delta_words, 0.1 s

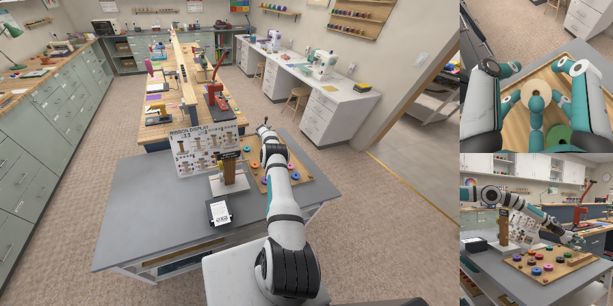R 261 788 993, 23 64 73, 40 62 -67, 56, tips 0 -53 147, 50 -17 147, 20 28 148, 13 -17 94, -34 -11 148. Base. Camera 844, 0 71 70, 100 0 0

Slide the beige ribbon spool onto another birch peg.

R up 6 near 1 tipaway 0 close 15t500500500i500500500m495496498r500500500l506504498 B500500500
